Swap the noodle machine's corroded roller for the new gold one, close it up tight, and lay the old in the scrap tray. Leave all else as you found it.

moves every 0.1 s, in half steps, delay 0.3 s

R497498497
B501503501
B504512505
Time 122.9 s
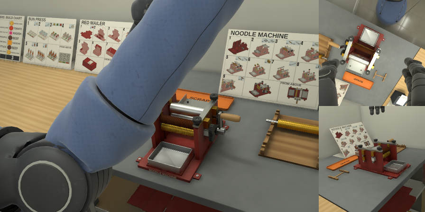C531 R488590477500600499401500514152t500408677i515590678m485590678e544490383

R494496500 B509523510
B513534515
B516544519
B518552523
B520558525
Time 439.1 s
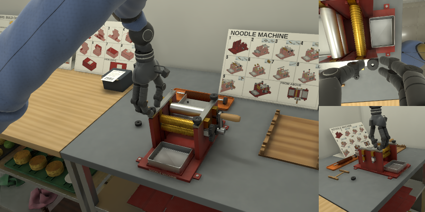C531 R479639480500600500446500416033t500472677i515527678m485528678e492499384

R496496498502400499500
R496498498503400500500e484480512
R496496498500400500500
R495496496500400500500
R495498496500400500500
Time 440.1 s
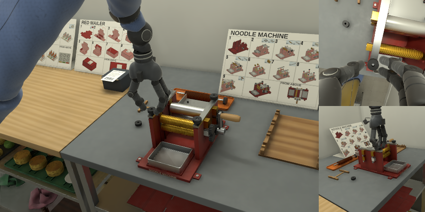C531 R478639480500600500593500463033t500471677i515527678m485528678e482487390

R498498497500468500500t500504500i500496500m500495500e514514495
Ri500496500m500499500
Rt500506498i500496499m500494498
Rt500514494i500491497m500488496
Rm500489496
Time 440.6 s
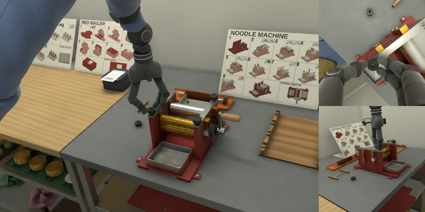C531 R477639480500600500595500531022t500478677i515522678m485522679e479484392

R498498497500502500500t500513495m500489496
R499498498500530500500m500488496
R497498500500568500500t500512496m500489497
R498498501500592500500
R500498500500598500500t500514495i500491497m500487496
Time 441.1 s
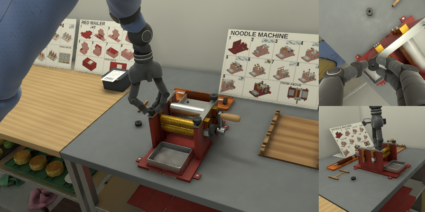C531 R477639480500600499595500530018t500480676i515519677m485521678e480485391

R500498500500598500500t500516494i500490497m500486495
R500498500500598500500t500515494i500491497e524526492
R500498500500598500500t500514495m500488496
R499498498500598500500i500493498
R500498497500598500500t500513495
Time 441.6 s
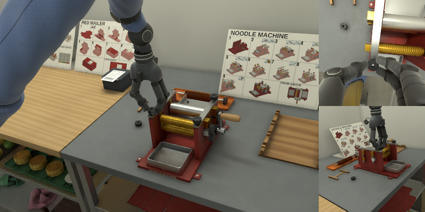C531 R478639481500600500585500447017t500480676i515519677m485521678e485491389

R500498497500598500500m500489496e521524495
R500498497500600500500t500512496i500494498
R500498497500600500500
R499498496500598500500m500490497
R499498496500598500500e516524496
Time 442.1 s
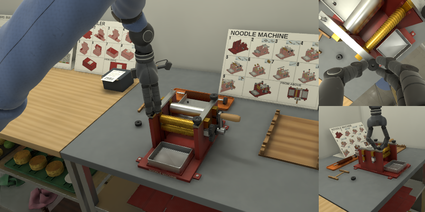C531 R478639481500600500510500401017t500480676i515519677m485521678e490497386

R499498496498598501500t500511496i500495498
R498498497498598501500
R498498497500598500500t500510496m500491497
R496498495500598500500
R496498495500598500500t500510496m500490497e514522499
